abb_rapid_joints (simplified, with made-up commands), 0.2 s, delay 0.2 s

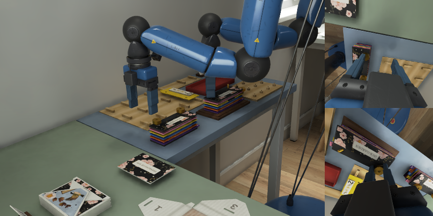R joints -55 12 94 0 -106 -167, 328 132 73, 0 0 -100, -67 75 0, 25. L joints 33 0 114 0 -114 57, 369 401 100, 0 0 -100, 100 0 0, 75. Torso joints 666. Base. Camera -392 1066 504, 66 -65 -38, -71 -70 -6
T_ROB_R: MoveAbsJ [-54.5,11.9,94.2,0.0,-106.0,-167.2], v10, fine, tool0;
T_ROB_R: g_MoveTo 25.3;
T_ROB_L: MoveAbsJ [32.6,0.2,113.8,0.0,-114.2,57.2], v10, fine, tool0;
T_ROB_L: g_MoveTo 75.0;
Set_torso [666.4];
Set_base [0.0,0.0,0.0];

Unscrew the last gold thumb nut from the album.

T_ROB_R: MoveAbsJ [-54.6,12.1,94.3,-0.1,-106.4,-167.8], v10, fine, tool0;
T_ROB_R: g_MoveTo 40.3;
Set_base [-0.1,0.1,0.0];
